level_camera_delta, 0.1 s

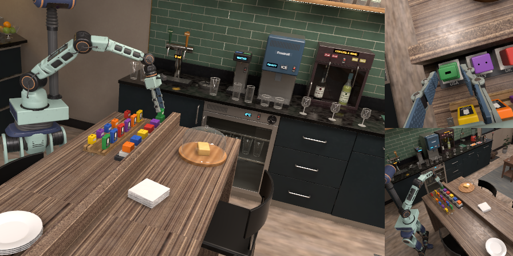R -103 712 1958, 34 94 -9, -28 0 -96, 53. Base. Camera 842, 5 39 92, 99 -12 0

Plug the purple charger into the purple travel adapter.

R495474497500500500503 B500500500
